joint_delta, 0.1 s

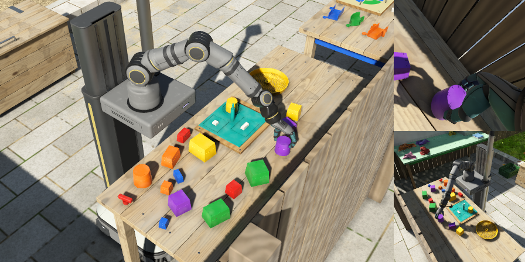R joints -25 53 1 84 124 -14 -111, 583 233 60, 0 0 -100, 99 14 0, 50, tips 13 8 105, 18 71 105, 3 70 105. Torso joints 577. Base. Camera 1118 -963 1335, -46 56 -69, 78 62 -2

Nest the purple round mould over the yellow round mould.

R396429447591479494601485t501512499i500493499m500496499 B500500500
